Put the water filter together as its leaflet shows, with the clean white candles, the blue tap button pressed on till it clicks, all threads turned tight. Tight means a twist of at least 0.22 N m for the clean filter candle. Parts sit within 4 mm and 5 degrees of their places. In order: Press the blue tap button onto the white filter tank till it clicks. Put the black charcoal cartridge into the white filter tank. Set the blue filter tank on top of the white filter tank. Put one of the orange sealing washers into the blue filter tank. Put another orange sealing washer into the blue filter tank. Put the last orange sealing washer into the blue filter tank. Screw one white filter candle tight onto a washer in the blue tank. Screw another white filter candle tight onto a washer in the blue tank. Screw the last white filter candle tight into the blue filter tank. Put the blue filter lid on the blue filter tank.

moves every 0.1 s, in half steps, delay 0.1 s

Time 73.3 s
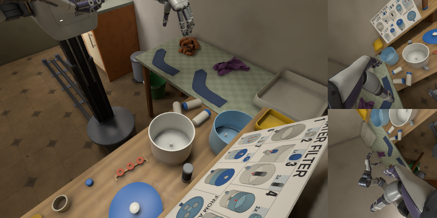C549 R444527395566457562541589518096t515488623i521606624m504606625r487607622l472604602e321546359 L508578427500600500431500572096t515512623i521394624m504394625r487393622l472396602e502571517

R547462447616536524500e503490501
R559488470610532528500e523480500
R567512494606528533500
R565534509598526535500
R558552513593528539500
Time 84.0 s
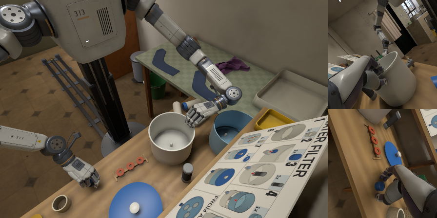C549 R414691312492596473596500471046t515517625i523577625m506578625r490540566l478539560e344580318 L526661371447582477576557531003t515464625i521444626m504448625r487446622l472440610e527612447

Rt500506500i500496500m500495500 Lm500504497l500504499
Rt500505500i500496500m500495500 Lt502476490i499513495m500505498r501505498
Rt500504500i500496500m500495500
Rt500504500i500496500m500495500 Li499514495
Rt500505500i500496501m500495500 Lm501504498l500505499
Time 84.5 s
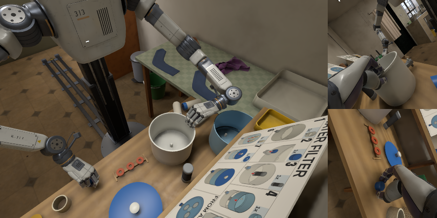C549 R414691313492596473596500471029t515526625i523570625m506569625r490540566l478539560e344580318 L526662371448582477576557531001t516462624i520444625m503448624r488447622l472441610e527612448

Rt500505500i500496501m500495500
Rt500500499i500495500m500500499
Rt500502499i500498499m500498499
Rt501508498i500497499m500496499r500500499l500500499
Rt501513497i500496498m500494498r500500497l501500497
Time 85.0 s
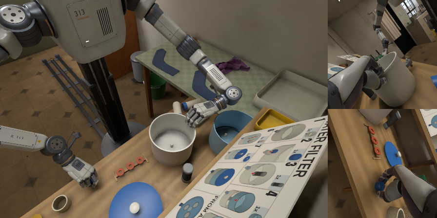C549 R414691312492596473596500471026t515526624i524566626m506567625r490540566l478539560e344580318 L526662371448582477576557531001t516462624i521444626m504448624r488447622l472441610e527612448

Ri500495499
R505486508500496500500r500500497l501501497
R510466520500490500500i499495499r500500497
R521454541500478500500r500500497l500500498
R531454565500466500500r500500497l500500498
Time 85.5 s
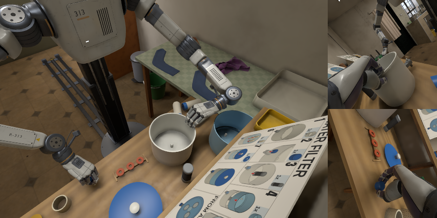C549 R416686316494596473597500477023t515528624i524566625m506566625r490540562l479540556e342577318 L526662371448582477576557531001t516462624i521444626m504448624r488447622l472441610e527612448

R541458581500458500500t501512497m500494498r500500497l500500498
R545460590500454500500i499494499l500501498
R547462593501452502500t501513497r500501498l500501498 Li499515494m500503499
R547462593501452502500m500493498l500501498e528504487
R553464592500452500500t502514497i499494498r500501499
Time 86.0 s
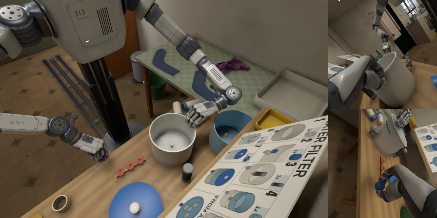C549 R427675339505596472598500518023t515528624i524566626m506566625r490540558l478541552e346576316 L526662371448582477576557531001t516462624i520444626m504448625r488447622l472442610e527612448

R556468590500450500500r499501499l500501499e557510478
R568472582502448499500i499493498
R577480574502450499500t501514496r500501499
R586488566500450500500 L503504501
R592494560501450502500
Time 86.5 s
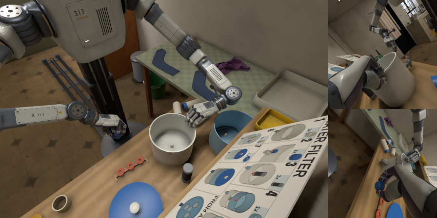C549 R446667362518596478579500561023t515528625i524566625m506566626r490542556l478542551e373577308 L526662371448582477576557531001t516462624i520444626m504448625r488448622l472442610e527612447

R596498555501452502500
R597500553500454500500
R595500549500454500500
R589498548500456500500
R570498536500466500500
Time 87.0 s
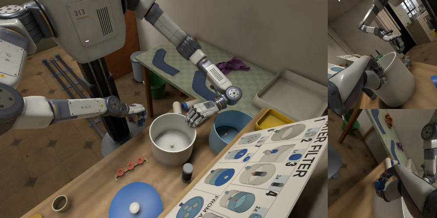C549 R472667377525596487544501590023t515528624i524566625m506566626r490542556l478542551e418563314 L526662371448582478576557531001t516462624i520444626m504448625r488448622l472442610e527611447

R546500525501476502500
R527500514503486501500
R516500507502492499500 Lt501477491m500502499
R507500503
hold
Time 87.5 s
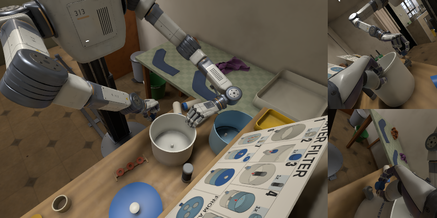C549 R481667383527596492528500596023t515528624i524566625m506566626r490542556l478542551e431558322 L526662371448582478576557531001t516462624i520444626m504448625r488448622l472442610e527612447

hold
hold
R501514490
R500526481
R500528481
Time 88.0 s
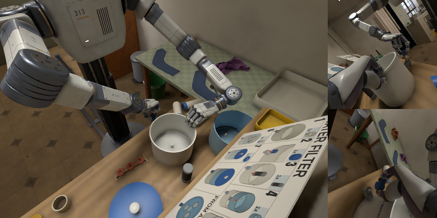C549 R481669382527596492528500596023t515528624i524566625m506566626r490542556l478542551e431560321 L526662371448582477576557531001t516462624i520444626m504448625r488448622l472442610e527612447

R500522488
R500518496
R501516497
R502518499
R500516500
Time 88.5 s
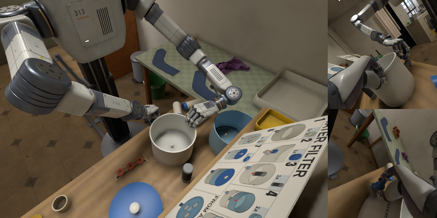C549 R481674379527596492528500596023t515528624i524566625m506566626r490542556l478542551e430564321 L526662371448582477576557531001t516462624i520444626m504448625r488448622l472442610e527611447

R500508500
hold
Rt502514496r499501499
Lt500477490i500516493m500501499
R501502502t503518495i498491498m500491497r500501500
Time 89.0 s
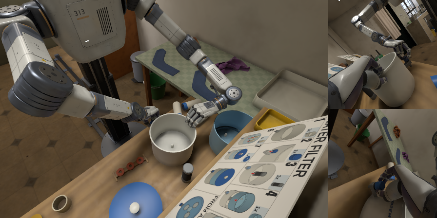C549 R481676379527596492528500596023t515528624i524566625m506566626r490543556l478542551e430565321 L526662371448582478576557531001t516462624i520444626m504448625r488448622l472442610e527611447

R501506502t504530489i498485495m499485494r500500501l501499501
R502508499t505538482i497480493m499481491
R502508499t505539482m499481491
R502510499r500501499l500500499
R500510500i497480492l500501499
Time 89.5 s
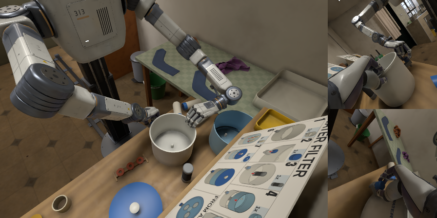C549 R481677379527596492528500596021t516530624i524565625m506565625r490543557l478541552e430567322 L526662371448582478576557531001t516462624i521444625m504448624r488448622l472442610e527611447

R500512500
R502516499
R502518499
hold
hold
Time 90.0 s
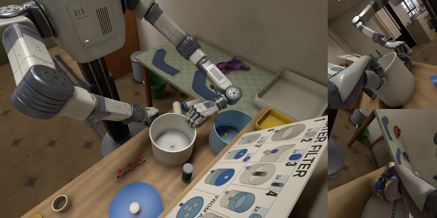C549 R481678380527596492528500596021t516529624i524564625m505565625r490543556l478542551e430568322 L526662371448582477576557531001t516462624i521445625m504448624r488448622l472442610e527611447

R501508497 Li499515494m501501500r500504498l499504499
R501502497
R502498499
R502494499
R502494499
